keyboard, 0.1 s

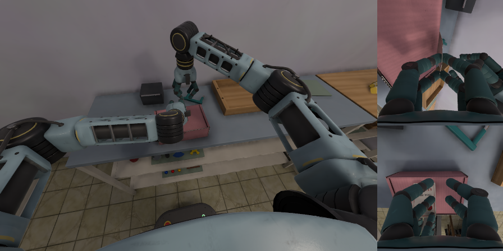R -14 357 450, -1 100 7, 98 0 21, 20, tips 19 -18 131, 19 18 131, -19 18 131, -19 -18 131. L -36 374 370, 4 56 83, -22 -80 55, 0, tips 19 8 130, 19 -2 129, -19 -5 130, -19 5 130. Base. Camera 512, 0 79 61, 100 0 0

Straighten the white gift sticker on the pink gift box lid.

R> a8 f5 s2
